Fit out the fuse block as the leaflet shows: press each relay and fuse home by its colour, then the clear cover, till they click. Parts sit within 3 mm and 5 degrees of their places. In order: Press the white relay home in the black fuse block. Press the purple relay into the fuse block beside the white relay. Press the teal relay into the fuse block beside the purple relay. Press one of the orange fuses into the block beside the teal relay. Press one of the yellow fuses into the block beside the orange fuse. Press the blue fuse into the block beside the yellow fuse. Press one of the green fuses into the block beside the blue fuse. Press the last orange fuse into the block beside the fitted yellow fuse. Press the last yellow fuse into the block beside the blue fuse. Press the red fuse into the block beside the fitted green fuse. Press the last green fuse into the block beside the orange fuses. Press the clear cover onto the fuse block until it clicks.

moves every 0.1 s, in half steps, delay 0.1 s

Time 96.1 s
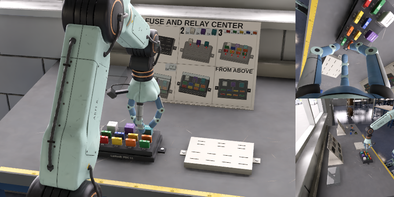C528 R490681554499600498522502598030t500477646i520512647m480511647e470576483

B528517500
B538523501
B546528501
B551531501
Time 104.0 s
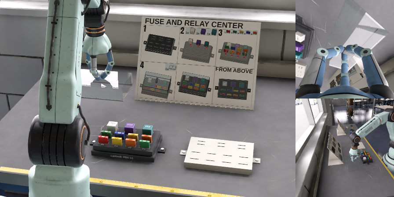C528 R454673618500600503521497598007t500490645i510506646m489506646e450573538

R540496402
R540496404500502500500
R538498404
R538498406500500498500
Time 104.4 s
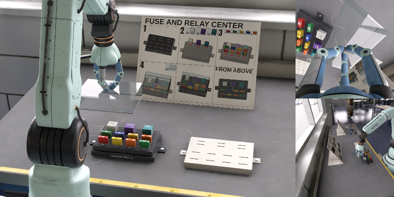C528 R462673597500600504521496598007t500490645i510506646m489506646e450566521

R540498404500500498500
R538500408500502500500
R533502418500502500500
R528504432500500498500t500521487i470484476m530485477
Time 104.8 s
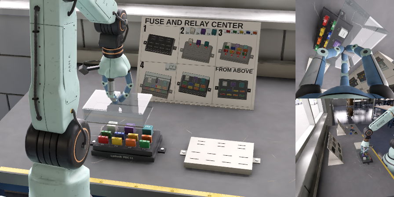C528 R470673576500600506522495597007t500490645i510506646m489506646e446562505

R523506445
R516508461
R509510479
R505508490
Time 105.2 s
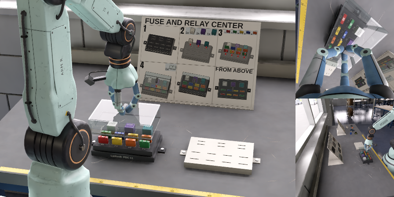C528 R476675564501600506522494597007t500490645i510506646m489506646e442561498

R502504496
hold
hold
hold
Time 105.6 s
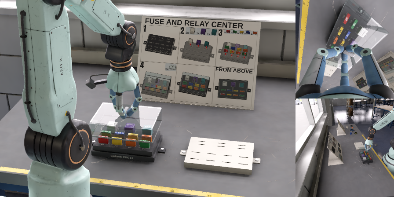C528 R476676562501600506522494597007t500490645i510506646m489506646e442561498

R500508502498498502500
R500518502498496502500
R502528502m530486476
R500532500
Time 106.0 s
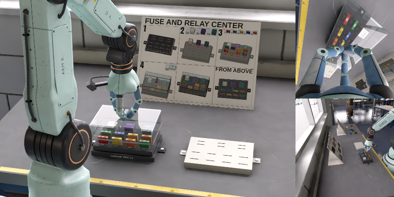C528 R476679563500600504520496598007t500490645i510506646m489506646e443561501

R500530500
R500526500
R500524500
R500524498
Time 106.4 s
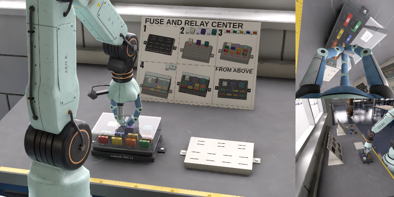C528 R476686563500600504520496598007t500490645i510506646m489506646e446562506

R500522498
R500520500
R500520500
R500522500t500521486i471483476m528484478
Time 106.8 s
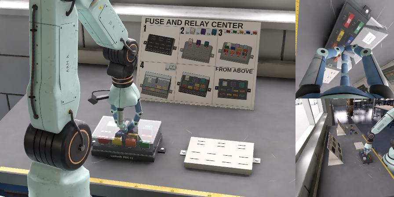C528 R476689563500600505520495598007t500490645i510506646m489506645e447562508

hold
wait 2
R500512502t500516491i477487484m522488485
R500502500t500506497i491495496m508496496
R500500500t500499500i501501500m499501500
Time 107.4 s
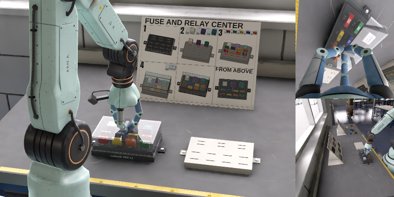C528 R476689563500600505520495598007t500489645i511506645m489505645e447563508

R500502500500500502500t500497500i502502500m498502500
R500500500t500496500i504502500m497502500
Rt500483501i514509500m487508500
Rt500483501i515509500m485510500
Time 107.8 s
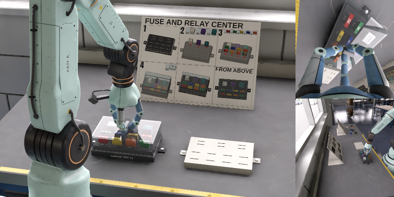C528 R476688563499600505520495598015t500485645i514508646m486507645e447562508

R500496500t500488501i510506500m490507501
R500490500t500492501m496503501
R500478500t500497501i501500501
R500460502t500500501
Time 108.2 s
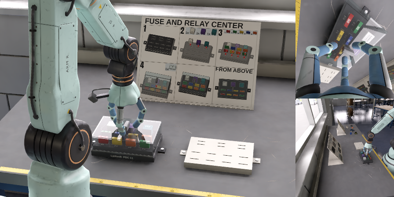C528 R476687563499600505520495598045t500469646i526515646m474515646e447562507

R500442500
R500426502498500500500t500501500
R500422502496500500500
R502428502494502500500
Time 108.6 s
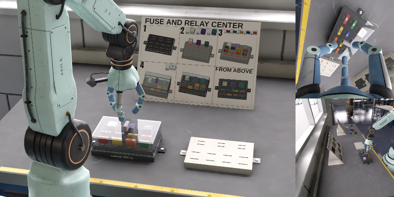C528 R476673563500600504520496598045t500470647i527515647m474515646e442561499

R502440502494502502500
R500462502494502502500
R500476502494502500500
R500490502
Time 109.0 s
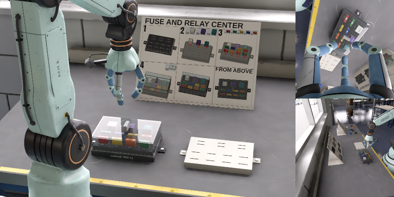C528 R476662563500600500522500598045t500470647i527515647m474515646e440561494

hold
R500500500
hold
hold
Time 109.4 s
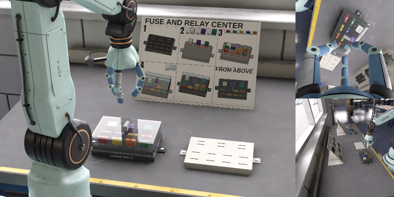C528 R476661563500600499522501598045t500470647i527515647m474515646e440561494

hold
hold
hold
hold
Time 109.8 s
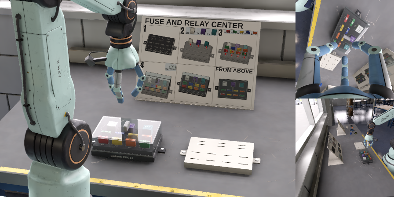C528 R476661563500600499522501598045t500470647i527515647m474515646e440561494

done
